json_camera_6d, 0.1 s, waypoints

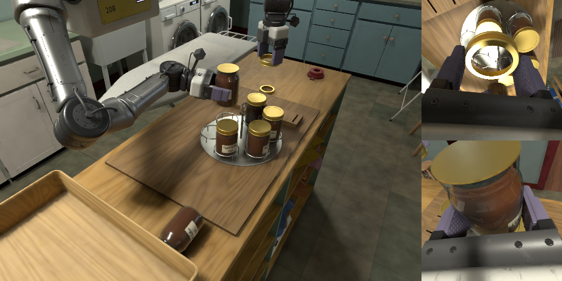R 48 -158 883, 98 22 -2, -16 61 -77, 72. L 195 -278 955, 0 79 61, 45 55 -71, 69. Base. Camera 658, 0 -78 -62
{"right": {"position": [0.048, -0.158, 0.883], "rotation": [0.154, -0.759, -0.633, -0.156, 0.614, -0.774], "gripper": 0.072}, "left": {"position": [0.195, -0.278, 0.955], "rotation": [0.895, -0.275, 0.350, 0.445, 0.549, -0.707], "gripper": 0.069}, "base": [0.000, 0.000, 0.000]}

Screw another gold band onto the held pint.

{"right": {"position": [0.049, -0.160, 0.882], "rotation": [0.150, -0.760, -0.633, -0.152, 0.614, -0.774], "gripper": 0.059}, "left": {"position": [0.148, -0.283, 0.889], "rotation": [0.868, -0.300, 0.395, 0.496, 0.534, -0.685], "gripper": 0.057}, "base": [0.000, 0.000, 0.000]}
